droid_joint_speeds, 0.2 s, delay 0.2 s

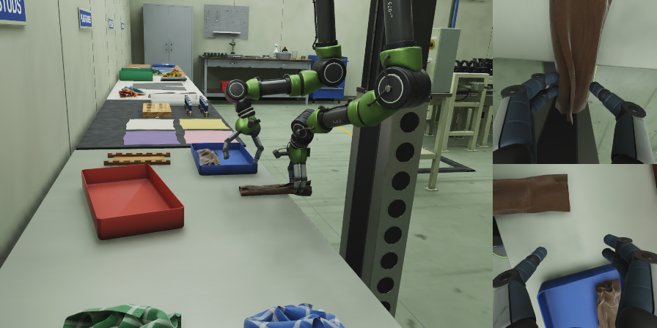R joints 2 -17 101 17 -110 -4, 330 -155 906, 25 32 -91, 97 -9 24, 85, tips 0 -52 145, 12 51 147, -12 50 147. L joints -66 -21 92 27 -38 138, 167 -40 839, 0 1 -100, -3 -100 -1, 44, tips 0 30 145, 12 -31 146, -12 -29 147. Torso joints 830. Base. Camera 637 1257 1316, -22 -93 -29, -98 21 4

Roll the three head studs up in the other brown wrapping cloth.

[0.00, 0.00, 0.00, 0.00, 0.00, 0.00, 0.33, 0.000, 0.000, 0.000, 0.000, 0.000, 0.000, 0.000, 0.000, 0.000, 0.00, 0.00, 0.00, 0.00, 0.00, 0.00, 0.66, 0.000, 0.013, -0.002, 0.000, -0.015, 0.004, 0.000, -0.014, 0.004, 0.000, 0.000, 0.000, 0.00]
